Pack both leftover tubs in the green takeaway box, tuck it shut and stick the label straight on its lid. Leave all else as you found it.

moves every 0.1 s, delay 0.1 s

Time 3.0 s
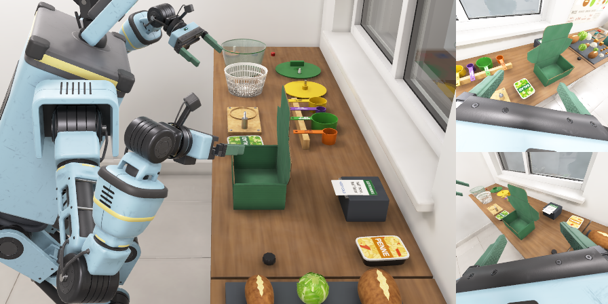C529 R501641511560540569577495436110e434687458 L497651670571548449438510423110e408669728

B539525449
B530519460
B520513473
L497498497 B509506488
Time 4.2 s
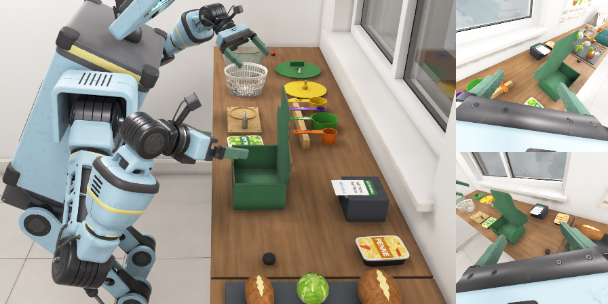C529 R504641508570541559566495425110e430686466 L524651666563548439426510433110e439669736

R508498503502498506500 L500506500497503505500
R514497506504497510500 L500510501495505508500
R517496507506496513500 L500512501493506511500
R519496506507497516500 L500513501491507513500
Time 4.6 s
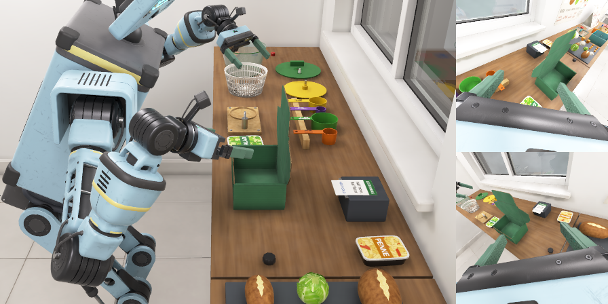C529 R508640510563545563569505428110e433677460 L524654666555550433422500437110e440671735

R520497505507499517500 L499512501489507513500
R519500503506501517500 L499511502488505513500
R519501502507502517500 L499509502488504513500
R518503500508504516500 L499507502487503513500
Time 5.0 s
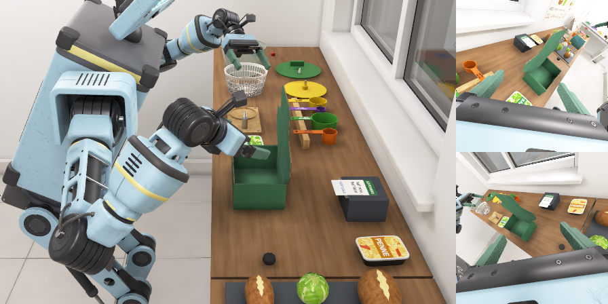C529 R517640512549553569565530430110e436660454 L524659667538547420420474446110e442675733

R517505499508506516500 L500505502487502512500
R517506499508507516500 L501504502486500512500
R517507499508508514500 L501502502486499512500
R517509499509509513500 L501502502487498512500
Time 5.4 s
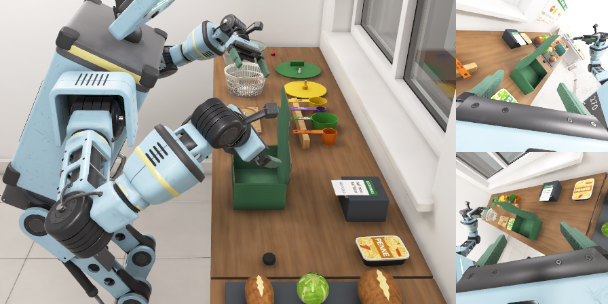C529 R524642512542556571548553430110e437648452 L524661668529535411426449456110e442680730

R516510499510509513500 L502502502487497512500
R516510500511509512500 L503502502487495513500
R516512501512510511500 L503502502487495513500
R515513501512511510500 L504502502488495513500
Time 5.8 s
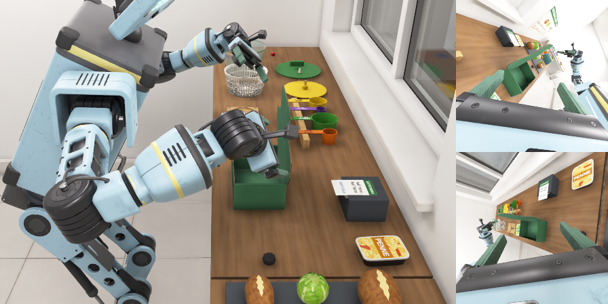C529 R532647512542552574527571435110e438641451 L525662669529523407440428464110e440683729

R515513502513511509500 L504503502489494513500
R515512502513511508500 L504503501489493513500
R514512503513511507500 L504503501489493513500
R514513504514511507500 L504504501489493513500
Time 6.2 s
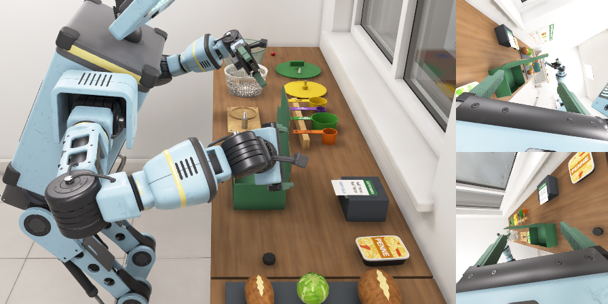C529 R538653513548544576506585448110e438640451 L527663669534512407459413474110e437686728

R514513504514511506500 L504504501489494513500
R513513503513512505500 L504504501489493514500
R512512504513512505500 L504505501490493514500
R511511504514512505500 L504505500490493513500e491504498
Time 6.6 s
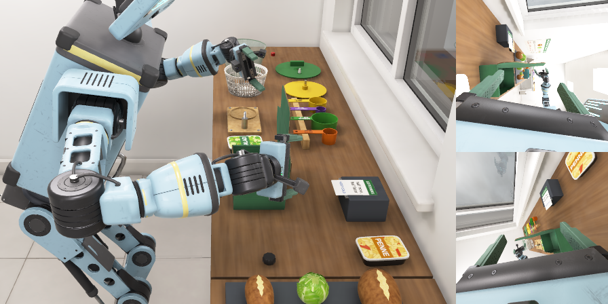C529 R544659514557533575490594467110e438641451 L529665670542505409481403486110e432687728

R511511503514513505500e499513500 L504505500490493513500e491504498
R510512502513513504500e498522501 L504505499490493514500
R509510502513513503500 L503505499490493514500
R507510501513514504500 L503505499490492513500
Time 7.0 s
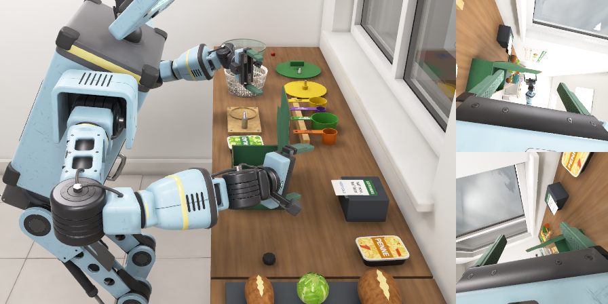C529 R548663515568523570480597487110e438645451 L530667670550501413499400498110e429688727

R507510501513514504500 L503506500489492513500
R506510501512514504500 L503506499489492513500
R506509500512514505500 L503506499490492513500
R505509499512514505500 L502505499490492513500
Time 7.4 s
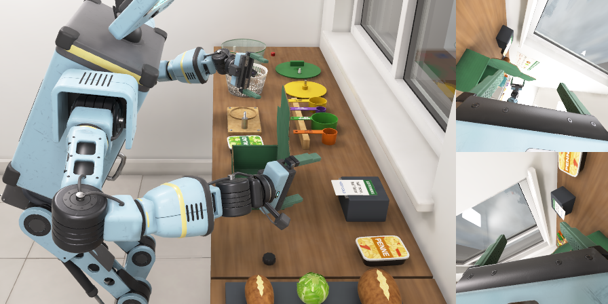C529 R551668516582515556473595513110e438648452 L532670669561499421521404518110e424685729

R505509499511514506500 L502506499489492513500
R504509500511514507500 L502506499489492512500
R505509500510514507500 L502505500490491512500
R506512501510514509500 L501505500490491512500
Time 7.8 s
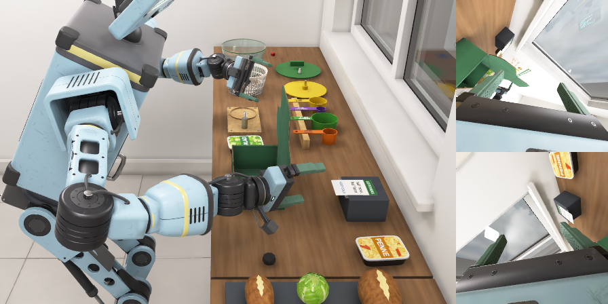C529 R553672516591515540470589536110e441649452 L533672669571499429535414536110e421680733

R507511501511513510500 L501504500490491512500
R509512503511512510500 L501504500489490511500
R513512503510511511500 L501504501490489511500
R516513504511509512500 L501503501490489511500
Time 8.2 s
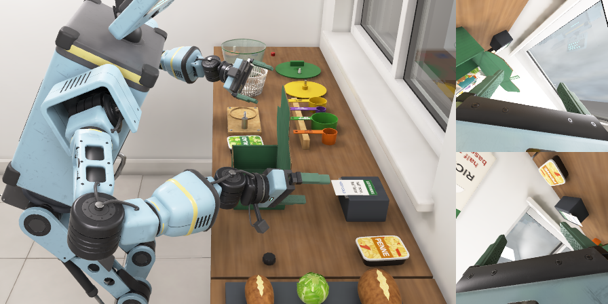C529 R556676517594522526467578553110e444655454 L533674669579502439542426553110e420671737

R519514504511509513500 L502502502490489510500
R521515505511509513500 L502503503491488510500
R523515505511508513500 L502504504492488511500
R524517503511508513500 L502505504492488512500
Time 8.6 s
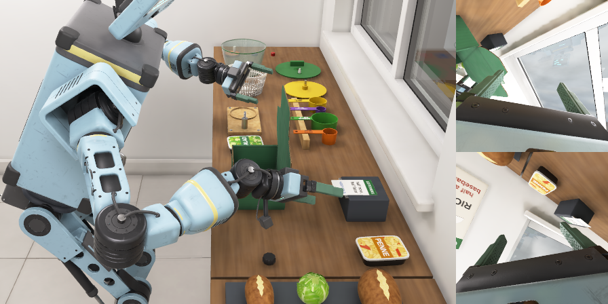C529 R565683519591538517462559571110e457666461 L534675670589508455542444572110e426655742

R525518502511508513500 L502506502492488512500
R524519502510508514500 L502509500492489512500
R524519502510509514500 L502512498492490513500
R522519502510510513500 L501514496492492515500
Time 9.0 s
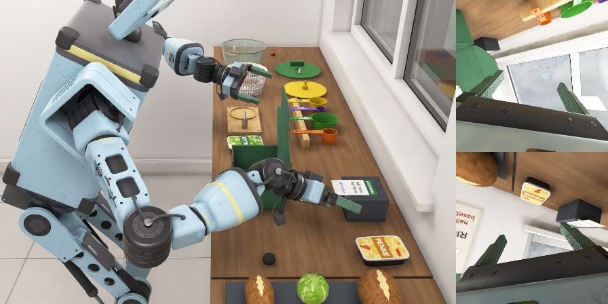C529 R576691520583554514461538584110e469672469 L535679671593521469536462585110e430657741

R521520501509510513500 L500516493492493515500
R520520500508510513500 L498518491492493516500
R518519499508511513500 L497519490493493516500
R516519499508512513500 L495519488494494516500
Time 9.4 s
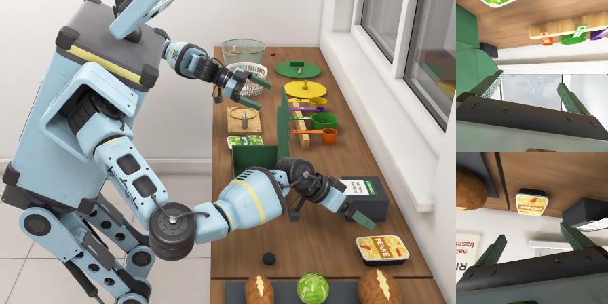C529 R585700521573568510469519593110e480674479 L534686668589539476533480592110e436665738

R515518499507512513500 L493520487494494517500
R513516498506511513500 L491519488494494517500
R511513498506511511500 L489519489495493516500
R508510499504509508500 L488519490496492516500
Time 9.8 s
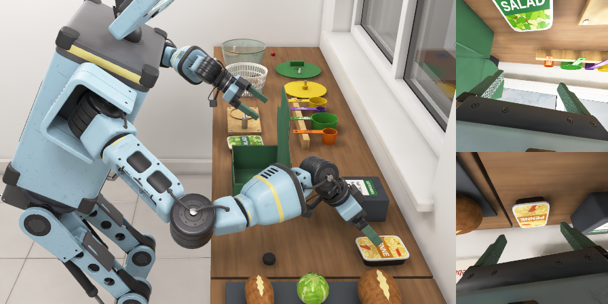C529 R591708520559580506484504599110e489674489 L531694662579558480527496596110e443673734

R505507500502506506500 L487519491497492517500
L485518492498491516500
L483517494499490516500
L482515495501490515500
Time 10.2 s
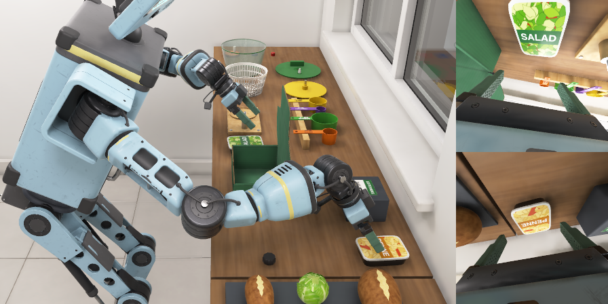C529 R593710520554584505491500600110e491673492 L525703658565575487514505599110e449680728

L482514498502489514500
L482512499503489514500
L483510500504490512500e515507488
L487507501503492509500e512504491
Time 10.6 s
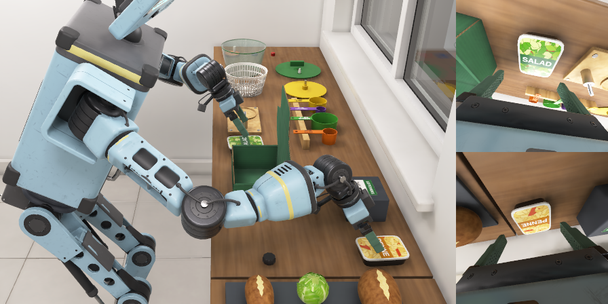C529 R593710520554584504491500600110e491673492 L517708657549587499497503600110e456684722

L491504501502494506500
hold
L499501500
hold
